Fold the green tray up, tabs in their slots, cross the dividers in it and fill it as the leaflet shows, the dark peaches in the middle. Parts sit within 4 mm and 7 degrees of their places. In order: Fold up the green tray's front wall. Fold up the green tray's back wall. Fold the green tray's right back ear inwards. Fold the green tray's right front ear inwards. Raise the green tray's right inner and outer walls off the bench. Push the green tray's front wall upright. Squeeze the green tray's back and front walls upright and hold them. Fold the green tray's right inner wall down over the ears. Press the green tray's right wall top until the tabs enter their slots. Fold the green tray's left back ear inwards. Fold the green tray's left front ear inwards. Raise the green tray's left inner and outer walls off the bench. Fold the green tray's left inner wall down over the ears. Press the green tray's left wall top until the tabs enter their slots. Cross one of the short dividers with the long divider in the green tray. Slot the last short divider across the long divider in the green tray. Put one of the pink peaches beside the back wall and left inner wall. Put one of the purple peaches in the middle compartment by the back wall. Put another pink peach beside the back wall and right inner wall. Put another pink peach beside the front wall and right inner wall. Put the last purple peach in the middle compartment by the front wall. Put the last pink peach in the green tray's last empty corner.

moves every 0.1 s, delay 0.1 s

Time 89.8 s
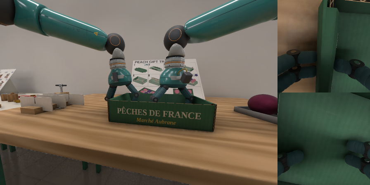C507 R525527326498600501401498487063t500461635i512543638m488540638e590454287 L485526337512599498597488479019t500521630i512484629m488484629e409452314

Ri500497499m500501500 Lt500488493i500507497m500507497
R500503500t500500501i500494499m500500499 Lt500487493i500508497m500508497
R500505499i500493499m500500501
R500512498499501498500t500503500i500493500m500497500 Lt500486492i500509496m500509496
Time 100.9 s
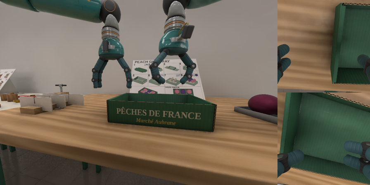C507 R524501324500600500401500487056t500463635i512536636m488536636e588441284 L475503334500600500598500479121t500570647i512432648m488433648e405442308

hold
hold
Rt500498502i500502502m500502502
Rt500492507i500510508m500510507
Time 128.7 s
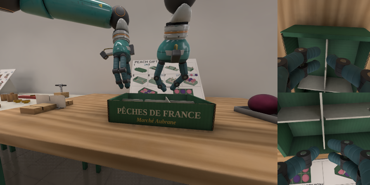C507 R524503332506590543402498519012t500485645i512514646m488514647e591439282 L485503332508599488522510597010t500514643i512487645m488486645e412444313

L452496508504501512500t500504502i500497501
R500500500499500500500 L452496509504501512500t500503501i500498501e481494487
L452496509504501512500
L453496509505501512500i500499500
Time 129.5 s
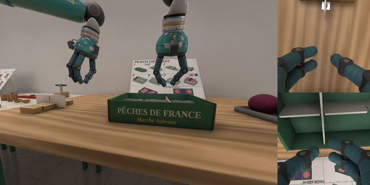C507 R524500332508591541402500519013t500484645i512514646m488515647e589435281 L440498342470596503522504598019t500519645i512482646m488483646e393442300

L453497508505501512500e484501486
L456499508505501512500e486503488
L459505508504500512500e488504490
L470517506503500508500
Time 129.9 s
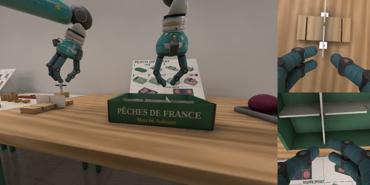C507 R524501332508591541402500519013t500484645i512514646m488515647e589435281 L422498345456589509522501597019t500519645i512482646m488483646e388443296

L482525503502500504500
L492519501
hold
L500500500
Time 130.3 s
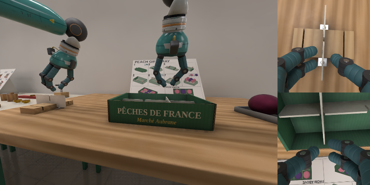C507 R524501332508591541402500519013t500484645i512514646m488515647e589435281 L414506347451587511522500597019t500519645i512482646m488483646e385446294

hold
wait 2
L500509500t500498499i500501500m500501500
L499518500t500494498i500504499m500503499
L499522500t500498500i500501500m500501500
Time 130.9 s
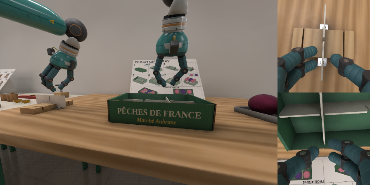C507 R524501332508591541402500519013t500484645i512514646m488515647e589435281 L414507347451587511522500598019t500519645i512482646m488483646e384446294

L499521500t500495499i500504499m500503499
L500518500t500501501i500500501m500499501
L500512500t500492497i500507498m500506498
L500506500t500500501i500501501m500501501
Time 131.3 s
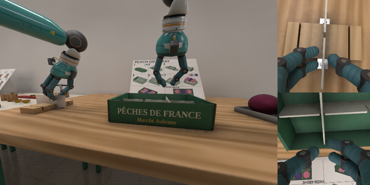C507 R524501332508591541402500519013t500484645i512514646m488515647e589435281 L414516347451587511522500598012t500514644i512485646m488485646e385449295

Lt500496499i500504499m500503499
Lt500491497i500508498m500507498
Lt500499500i500501500m500500501
L500500500t500493498i500506498m500505499
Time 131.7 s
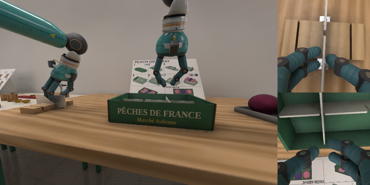C507 R524501332508591541402500519013t500484645i512514646m488515647e589435281 L414518346451587511522500597004t500510644i512489646m488488645e385449295

Lt500486493i500512495m500511496
Lt500479488i500517492m500517492
Lt500482489i500517492
Lt500481488i500518491m500516492
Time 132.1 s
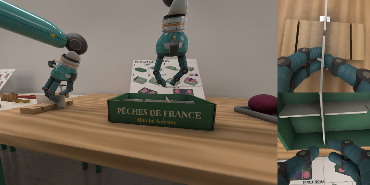C507 R524501332508591541402500519013t500484645i512514646m488515647e589435281 L414518346451587511522500597000t500506642i512492645m488491645e385449295

Lt500481489
Lm500516493
hold
R501500500500502501500t500495500i500505500m500505500
R507497499495508508500t500493500i500507500m500506500 L501495500
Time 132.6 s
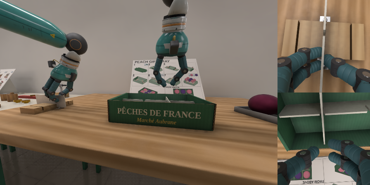C507 R524501332508591541402499520014t500484645i512515646m488515647e589435281 L414518346451587511522500598000t500506642i512492645m488492645e385449295

R513493499490515515500m500506500 L501486500
R516492499488519518500 L506471499499501498500
R515492498488519518500 L513461498498501495500
R515492498488519519500 L527464497498500489500e504488499
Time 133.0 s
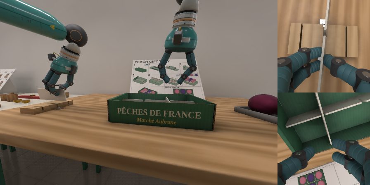C507 R529498332495596527411484542026t500478645i512521646m488521647e596438278 L416509346453588511523500597000t500506642i512492645m488492645e384448294

R515493498488519519500 L541472495496500483500e508486502
R516493499488519518500 L547476494495500481500
R516493498488519518500 L547476495496500480500
R515493498488518519500 L546477495496500480500
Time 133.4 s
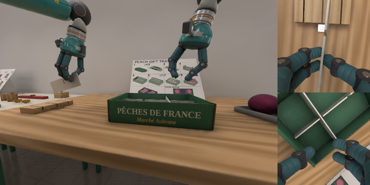C507 R535494331473595514434471570027t500478645i512521646m488521647e606442273 L434496344476597505523500597000t500506642i512492645m488492645e387442295

R515493498488518519500 L547477494495500480500
R516493498488519518500 L548478494495500480500
R516493498488519518500e519508481 L548481494496500479500
R515493497488519518500e518507480 L548485494496500478500
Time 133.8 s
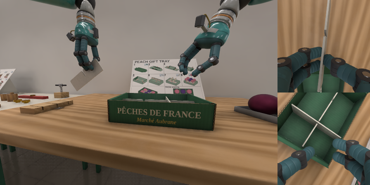C507 R542491329450586508466472590027t500478645i512521646m488521647e615448265 L456486341507600498523500597000t500506642i512492645m488492645e391440298

R514494497488519518500e518508478 L549488495495500478500
R515494497488519519500 L550492495494500477500
R515494497488518519500 L551494494495500477500
R515494497488518518500 L551496494495499477500e504506506
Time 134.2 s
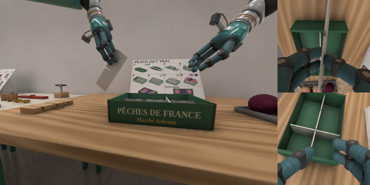C507 R548488328430571511501485599027t500478645i512521646m488521647e623451256 L479481338539591490523501597000t500506642i512492645m488492645e395441301

R514494497489518517500 L551497494495500476500
R508496498493511511500 L551497494495500476500
L552498494495500477500
L552498495496500477500
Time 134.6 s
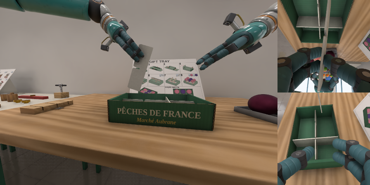C507 R552486327420557518523500597027t500478645i512521646m488521647e629454247 L503479334568571484523501597000t500506642i512492645m488492645e398445305

L552498495496500477500
L553499494495500476500
L549499494495500478500e518528516
L530500496497499486500
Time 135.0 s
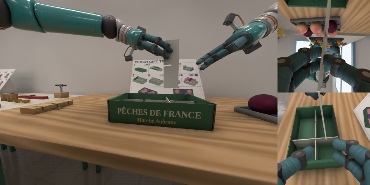C507 R552486327420557518522500597027t500478645i512521646m488521647e629454247 L526477331588542479523501597000t500506642i512492645m488492645e405455312

hold
hold
R500500500
R499502501501499500500t500503500i500497500m500497500
